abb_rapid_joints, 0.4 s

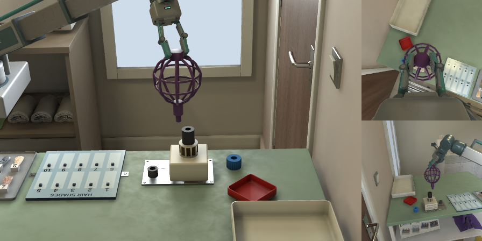R joints 31 114 215 213 -23 -80 -147, 800 -556 383, 25 -60 -76, -92 -39 0, 36. Torso joints 520. Camera 861 -1924 899, -4 88 -47, 100 2 -3
MoveAbsJ [31.2,114.3,214.9,212.9,-23.0,-80.1,-146.9], vmax, fine, tool0;
g_MoveTo 36.3;
Set_torso [520.4];

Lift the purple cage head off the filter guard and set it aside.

MoveAbsJ [35.0,112.0,177.5,175.5,-21.0,-76.6,-149.4], vmax, fine, tool0;
g_MoveTo 0.4;
